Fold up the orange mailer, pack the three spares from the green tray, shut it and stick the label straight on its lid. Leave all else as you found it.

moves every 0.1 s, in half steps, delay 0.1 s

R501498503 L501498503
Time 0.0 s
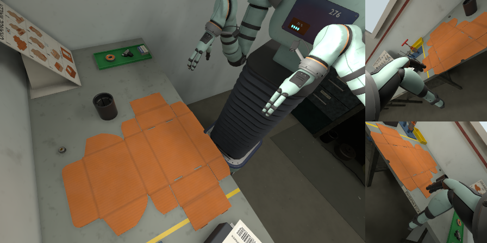C556 R532616397500600500429500430081t513490603i518589604m503590605e584631435 L583598334500600500572500570080t513510603i518411604m503410605e649574298

B504502495
R502496501 B515508483
B528514467
B539519454
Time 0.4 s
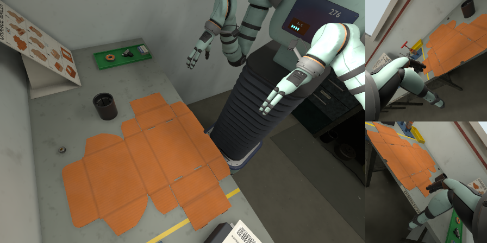C556 R530616398500600499426499433081t513490603i518589604m503590605e583631433 L579597333499600499574501567080t513510603i518411604m503410605e645574294

B546522447
L496502489 B548523445
B544521449
B534517459
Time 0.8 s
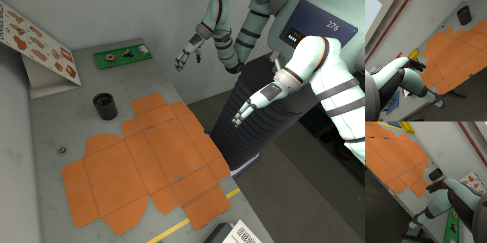C556 R519616392500600501416501445081t513490603i518589604m503590605e578631421 L556599320500600501584500554080t513510603i518411604m503410605e618574275

L508490517 B522511473
hold
hold
hold
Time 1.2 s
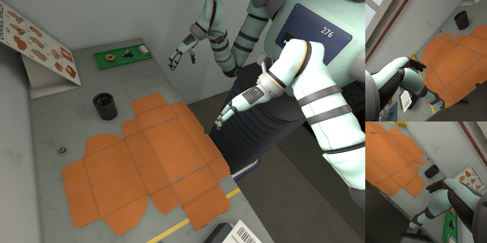C556 R515616393500600500413500451081t513490603i518589604m503590605e576631416 L547598318500600500587500549080t513510603i518411604m503410605e602573266

hold
hold
hold
hold
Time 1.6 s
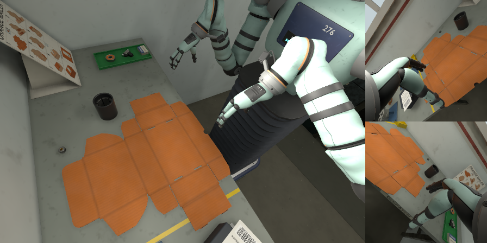C556 R516616394500600500413500451081t513490603i518589604m503590605e575631416 L548598319500600500587500549080t513510603i518411604m503410605e603574267

hold
hold
hold
hold
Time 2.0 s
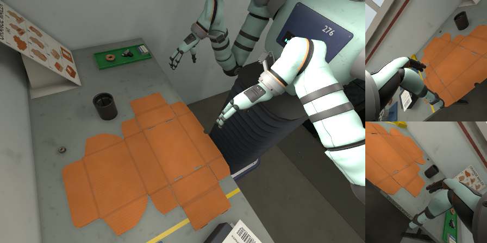C556 R516616393500600500413500451081t513490603i518589604m503590605e575631416 L548598319500600500587500549080t513510603i518411604m503410605e603574267

Li499500500m500507500
Li497500500m500525495
Li496500500m501544478
Li496500500m502543461
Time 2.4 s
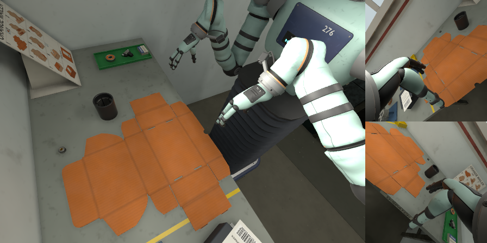C556 R515616393500600500413500451081t513490603i518589604m503590605e575631416 L548598319500600500587500549080t513510603i517411604m503421605e603574267

Li498500500m500525465
hold
Lm501502494
Lm501501497
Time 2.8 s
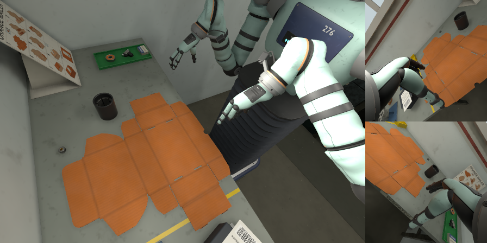C556 R515616393500600500413500451081t513490603i518589604m503590605e575631416 L548598319500600500587500549061t513511603i513411604m505463565e603574267

hold
Ri499500500m500493500
Ri497500500m500474495
Ri496500500m501456478
Ri496500500m502457461
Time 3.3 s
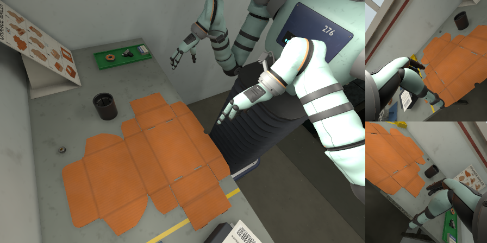C556 R515616393500600500413500451081t513490603i517589604m503579605e575631416 L548598319500600500587500549061t513511603i513411604m505464562e603574267

Rm501475464
Rm501492483
Rm500498494
Rm500500497
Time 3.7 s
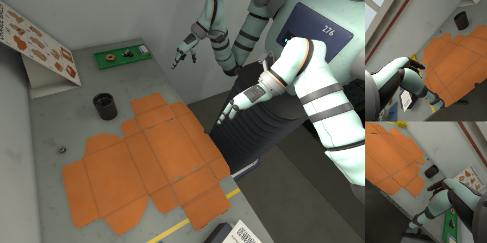C556 R515616393500600500413500451061t513490603i513589604m505537566e575631416 L548598319500600500587500549061t513511603i513411604m505464562e603574267

R497498492500498500500t500503501i500493501m500500497 L497500496500502500500t500497501i500503501
R481504456500488500500t500508501i500491499e456500546 L481512475495510502500t500492501i499508501
R466510422499478502500t500510498i500492498e417494578 L466526455490518502500t500489497i499511496
R458514410499474502500t500509501i500492500m500500499e401478575 L459532446489520504500t500488492i500512490
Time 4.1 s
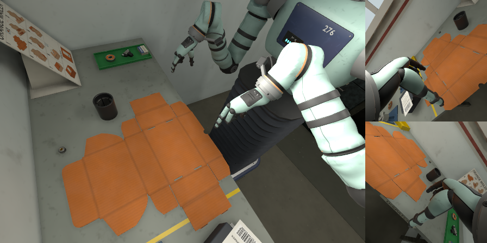C556 R514617389500600500415500447054t513493604i513582605m505537563e571631420 L546599316499600499589501546055t513507604i513415605m505464562e604578267

R457514407499474502500t500521501i501479497m500500497e403466552 L456532442489522506500t500489488i500511487
R459512408499476502500t500500498i500501498m500499500e423464515 L458532443487522505500t500490489i501510491
R461512409497474501500t500506500i500497500m500499500e443468480 L462532445487520505500t500496498i500502500
R459510408497474501500t501515497i501489499m500500498 L462530445489520506500t500488498i501510498m500500498
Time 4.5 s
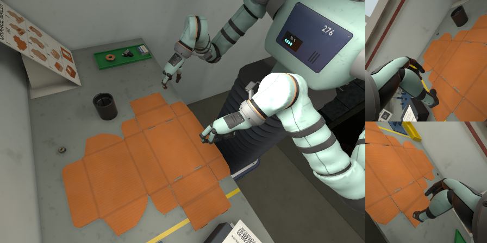C556 R504621368499600502426501432030t513509605i513567602m505537561e551625429 L536607304497600491595506531031t513492594i513432593m505464562e612591268

R459510408498474504500t499494497i500506499m500501501 L460530444489522506500t500498498i500501498m499500500
R460512406498474504500 L457532445489522506500t500501497m500500501
R457512407497474501500m500500502 L459532446489522504500t500502498i500497499m500500501
R457512407497474501500t499494499 L459530446489522504500
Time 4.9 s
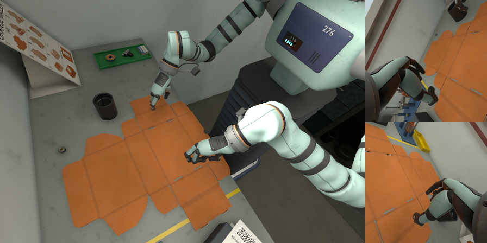C556 R495624347499600503441501419036t512506602i513573602m505537562e541617419 L526615291493598483598510514025t513487591i513435591m505464562e616593268

R459512408496474503500i500502500e456440448 L459530446489522506500
R462512412498476504500e457434449 L463532447489520506500
R466518422498478504500e465432446 L464532450489520504500
R475534444496484503500t502500500e481450460 L466534455489520504500
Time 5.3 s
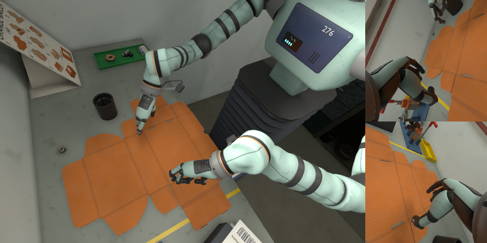C556 R485628327498600503458502409045t511500601i513578602m505537563e531604407 L517622279487597477599512497025t513487590i513434591m505464562e616592267

R484548468496490503500 L469534461491518505500
R494560489t501500500 L473536468494514504500
R501562498 L477538474496514503500
R502556501 L482540481496512503500
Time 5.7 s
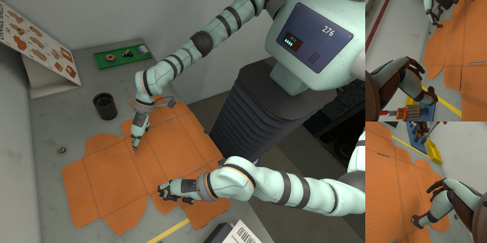C556 R481641318497600502465501406045t513500601i513579602m505537563e530597400 L509632269482595473597513482025t513487590i513434591m505464562e613592269

R501546503 L485542484496510503500
R503534504 L486544487499510502500
R503524504 L485542489500510500500
R503522504 L486542491500508500500
